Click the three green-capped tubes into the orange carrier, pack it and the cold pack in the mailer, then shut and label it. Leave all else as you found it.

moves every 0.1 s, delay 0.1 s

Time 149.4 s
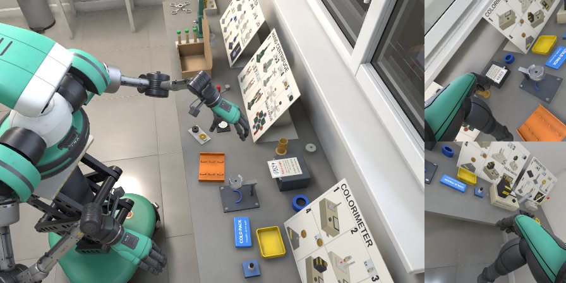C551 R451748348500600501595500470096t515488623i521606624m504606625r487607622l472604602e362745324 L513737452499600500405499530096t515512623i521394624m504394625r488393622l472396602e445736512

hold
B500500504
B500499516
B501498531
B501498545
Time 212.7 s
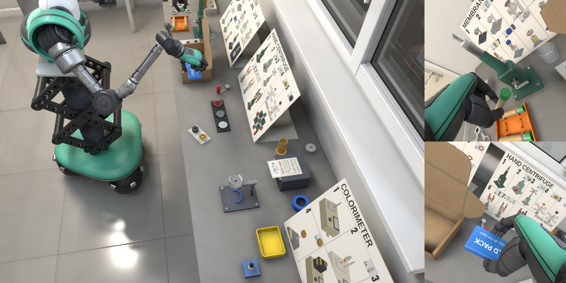C551 R478746550497598517599500517051t515514624i524580626m507580625r490543556l478541551e396745498 L456758685503597524405511471003t515467624i516443625m507454563r490457556l478459551e357745694

L491531518514508508500
L491534517513508507500
L493529514510507506500
L495522510508505505500
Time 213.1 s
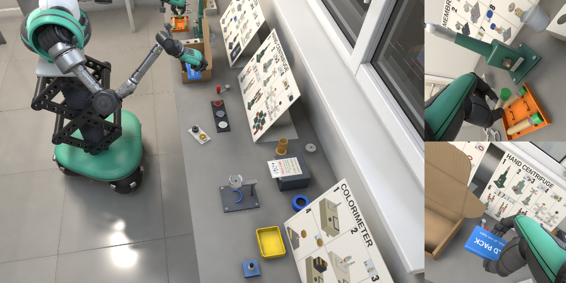C551 R478746550497598517599500517051t515514624i524580626m507580625r490543556l478541551e396745498 L452770694496590543401504484003t515467624i516443625m507454563r490457556l478459551e351743697

L497511505
L499503501
hold
hold
L501509501t503471487i505527487
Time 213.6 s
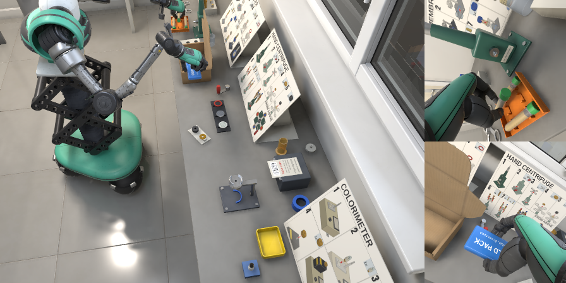C551 R478746550497598517599500517051t515514624i524580626m507580625r490543556l478541551e396745498 L450776697494587549401500489003t515467624i516443625m507454563r490457556l478459551e350743698

L502518501t504468485i506529485
L501521501t504467485i506530484
L500518500
L500513500497500499500
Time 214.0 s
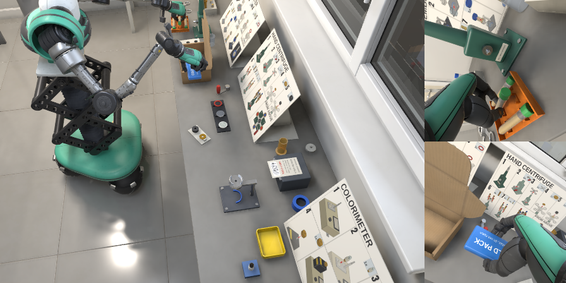C551 R478746550497598517599500517051t515514624i524580626m507580625r490543556l478541551e396745498 L451782697494587549401500488003t515466624i516443625m507454563r490457556l478459551e349744697

L499508501493500499500t503471487i505528486
L499505502488500499500t503472488i505526487
L499504503484500499500t504469486i506529485
L499504504483500499500t504468485i506531484e491493508
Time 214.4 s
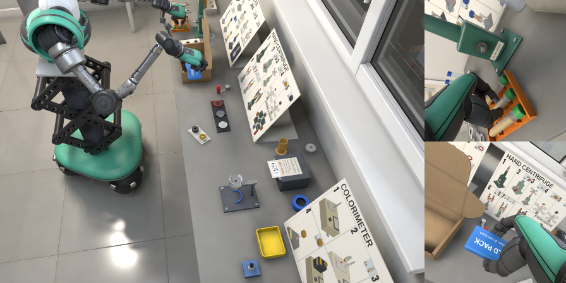C551 R478746550497598517599500517051t515514624i524580626m507580625r490543556l478541551e396745498 L451786697496591541401500488003t515466624i516443625m507454563r490457556l478459551e347745697

L499504505482501498500
L499505505482501498500
L499505504482500499500
L499505504485500499500
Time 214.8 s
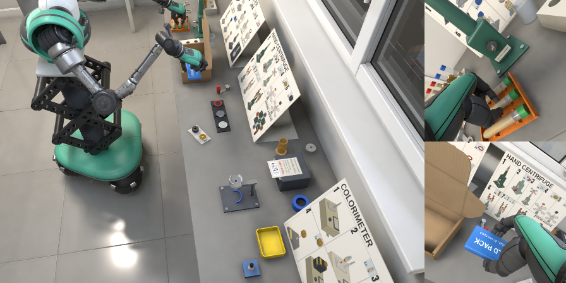C551 R478746550497598517599500517051t515514624i524580626m507580625r490543556l478541551e396745498 L451786697499598520401501489003t515466624i516443625m507454563r490457556l478459551e344742700

L499505503489500499500
L499505502494500500500
hold
hold
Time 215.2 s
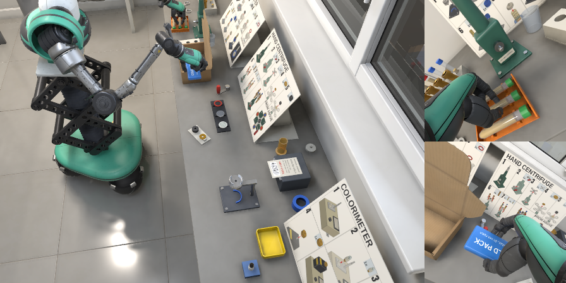C551 R478746550497598517599500517051t515514624i524580626m507580625r490543556l478541551e396745498 L451786698501600501401501488002t515466624i516442625m507454563r490457556l478459551e342741701

L500510501t505465482i507534480
L500514501t506463480i508537478
L499514501i508538477
L499514501
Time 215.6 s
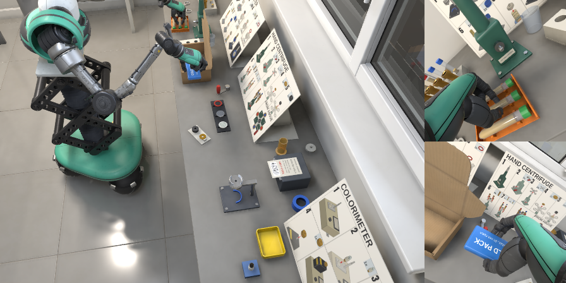C551 R478746550497598517599500517051t515514624i524580626m507580625r490543556l478541551e396745498 L451786698502600501401502488002t515466624i516443625m507454563r490457556l478459551e342742701

hold
hold
hold
L499506501t502480492i504521491
L499500501t500501500i500501500
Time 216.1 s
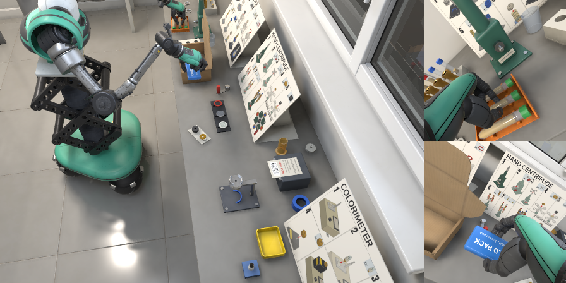C551 R478746550497598517599500517051t515514624i524580626m507580625r490543556l478541551e396745498 L451786698502600501401502488002t515466623i516443625m507454563r490457556l478459551e342742701

L500499501i500499500
Lt500501500i500499500
L499501500t500501500i500498500
L499503500t500502500i500498500
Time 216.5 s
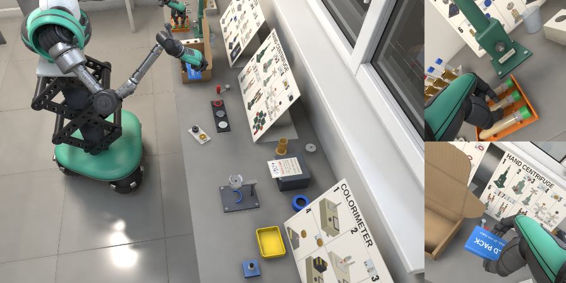C551 R479747550497598517599500517051t515514624i524580626m507580625r490543556l478541551e396745498 L451786698500600500401500488006t515469624i516441626m507454563r490457556l478459551e342741701

L500504500t500503499i500497499
Lt500502500
L500500500t500501500
Lt500502501i499499500m500502512r500502510l501502509
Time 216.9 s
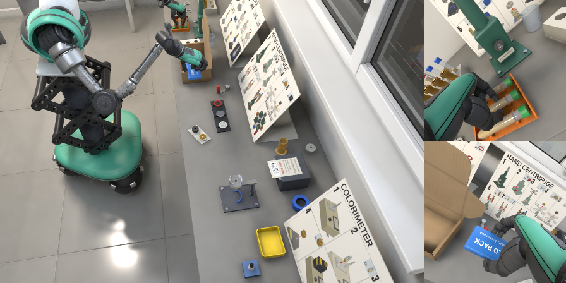C551 R478746550497598517599500517051t515514624i524580626m507580625r490543556l478541551e396745498 L451787698500600500401500489008t515470623i516439625m507454563r490457556l478459551e342742701

Lt501494499i501507498m500502510r500502509l501502507
Lt502485496i503516495m500501505r500501504l500501504
Lt503478492i504522491m500500497r500500497l500500498
Lm500500497r500500497
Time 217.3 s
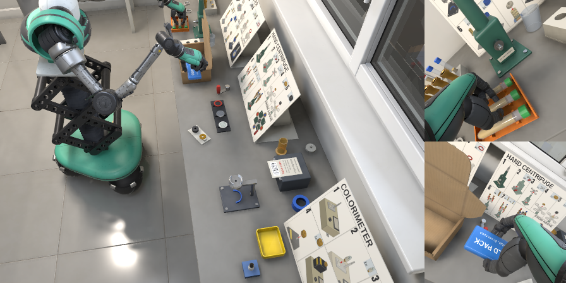C551 R478746550497598517599500517051t515514624i524580626m507580625r490543556l478541551e396745498 L451787698500600500401500489004t515468623i516441624m507457572r490459564l479461558e342742701

Lt502479492m500500497r500500497l501499498
Li502520492m500500497r500500497l501499498
Lm500500497l501499498
Lm500500497r500499497l500500498
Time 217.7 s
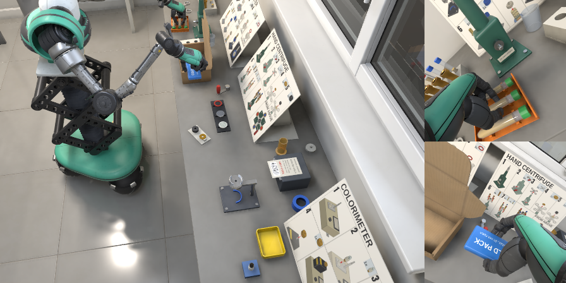C551 R478746550497598517599500517051t515514624i524580626m507580625r490543556l478541551e396745498 L451787698500600500401500489003t515467623i517442624m507456567r490459560l479460555e342742701

hold
L500498500t503479492m500499498l500499498
L499488500
L500476500m500499498r499499499
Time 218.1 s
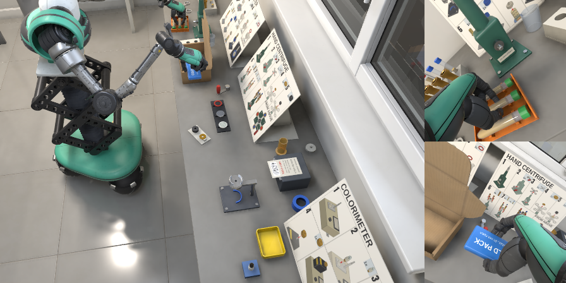C551 R478746550497598517599500517051t515514624i524580626m507580625r490543556l478541551e396745498 L451786698500600500401500489003t515467623i516442624m507456564r490458557l479459552e342741701

L501466496
L502461489
L505461479
L509463469500499500500
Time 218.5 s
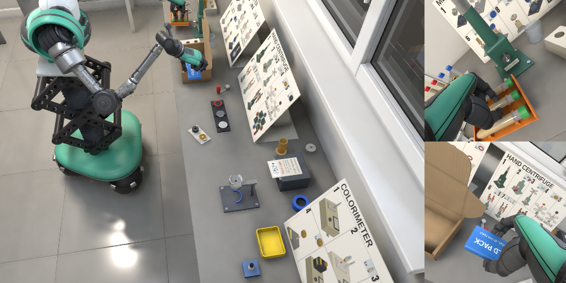C551 R478746550497599517599500517051t515514624i524580626m507580625r490543556l478541551e396745498 L451774696501600500401501489004t515467623i516442625m507455563r490458556l478458551e344738703

L511465461
L512467457
L512474453500499500500
L513482450
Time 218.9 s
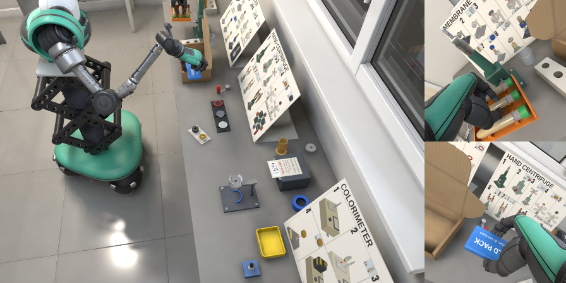C551 R478746550497599517599500517051t515514624i524580626m507580625r490543556l478541551e396745498 L455760682501600500401501488004t515467623i516442625m507455563r490458556l478458551e355739700

L514490448499499500500
L514495447499499500500
L514498447500499500500
L514499447500499500500
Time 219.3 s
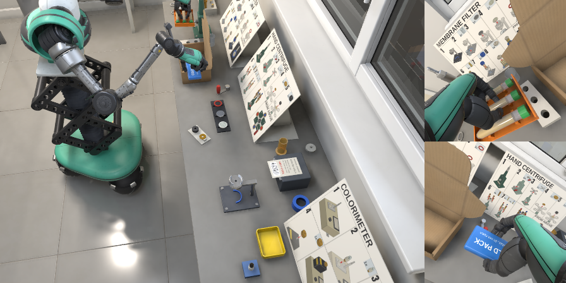C551 R478746550497599517599500517051t515514624i524580626m507580625r490543556l478541551e396745498 L462754658500600500401500485004t515467623i516442625m507455563r490458556l478458551e369741690

L513499447
L513499447500499500500
L513502447500499499500
L513506447500499499500
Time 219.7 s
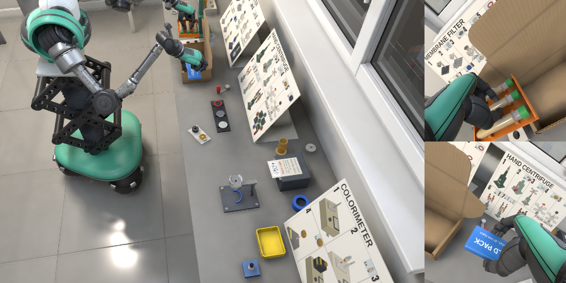C551 R478746550497599517599500517051t515514624i524580626m507580625r490543556l478541551e396745498 L468754638500600500401500484004t515467623i516442625m507455563r490458556l478458551e382742675

L513511449
L513514452500499500500e515496467
L510512461e512495473
L507509471
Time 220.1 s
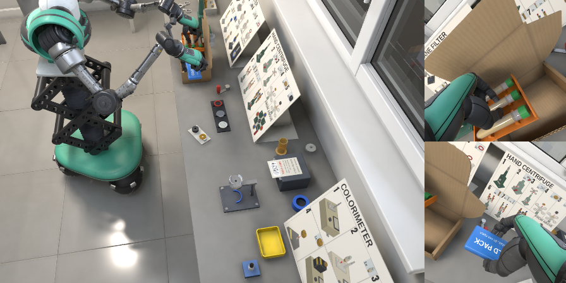C551 R478746550497599517599500517051t515514624i524580626m507580625r490543556l478541551e396745498 L475759613500600500402500482004t515467623i516442625m507455563r490458556l478458551e390741660

L503505485
hold
hold
L500499501
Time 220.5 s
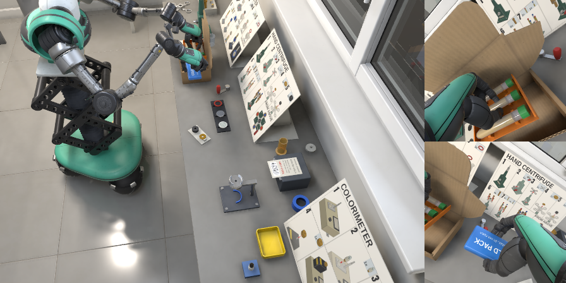C551 R478746550497598517599500517051t515514624i524580626m507580625r490543556l478541551e396745498 L477762605500600500402500482004t515467623i516442625m507455563r490458556l478458551e393740654

hold
L500501500
L499508498
Rt502518497m499491499 L498518497
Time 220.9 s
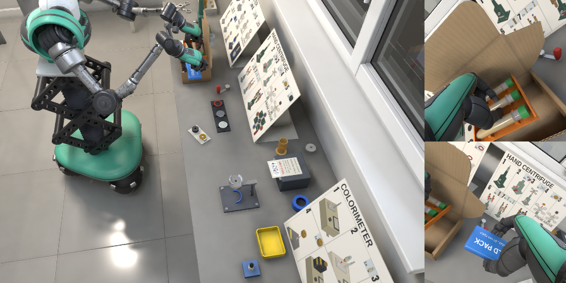C551 R478746550497598517599500517051t515514624i524580626m507580625r490543556l478541551e396745498 L477762605500600500402500482004t515467623i516442625m507455563r490458556l478458551e392740654

L498530498
L499538499
L500538500
L500533500
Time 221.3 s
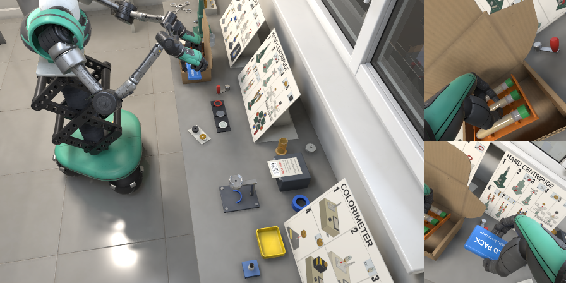C551 R478746550497598517599500517051t516514624i524580626m506580626r490543556l478541551e396745498 L477774604500600500402500482004t515467623i516442625m507455563r490458556l478458551e389744654

L500525500t504480493i504521491r500499499l500500499
L500517500
L500507499
L499502500
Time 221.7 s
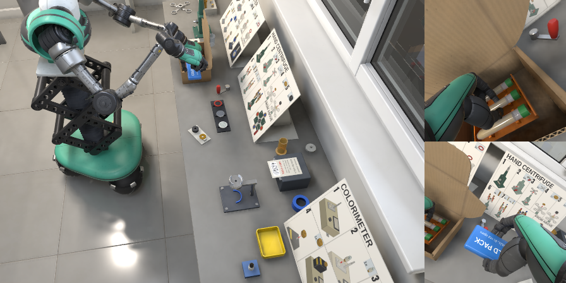C551 R478746550497598517599500517051t516514624i524580626m506580626r490543556l478541551e396745498 L477786605500600500402500482004t516467623i516442625m507455563r490457556l478458551e387747653

hold
Rt500517497
L500499500
Lt502484495i503515494
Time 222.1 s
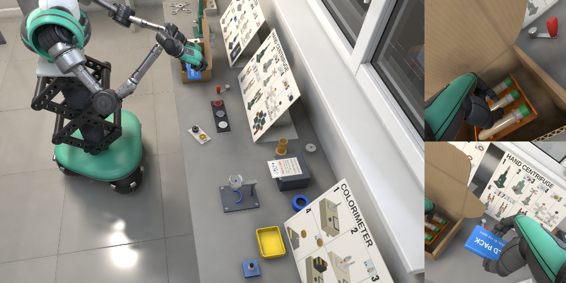C551 R478746550497598517599500517051t516514624i524580626m506580626r490543556l478541551e396745498 L477787604500600500402500482004t516467623i516442624m507455563r490457556l478458550e386748653

Lt501494498i501505498
Lt500501500i500499500
L500498500t500501500i499499500
L499496500t500502500i499499500
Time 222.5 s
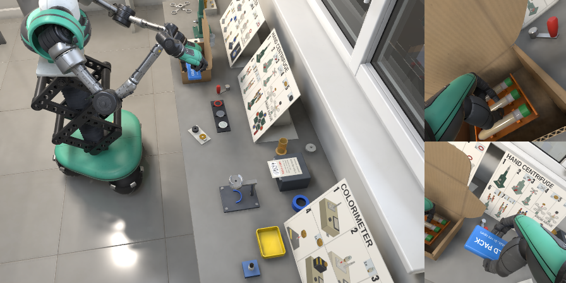C551 R478746550497598517599500517051t515514624i524580626m506580626r490543556l478541551e396745498 L477787604500600500402500482006t516469623i517441625m507455563r490457556l478458550e386748653

L499487500
L498476500e505493505
L496463500i500498500m500500502r500501502l500501501
L495454500t499500500i499497500m500503504r501503503l500501503
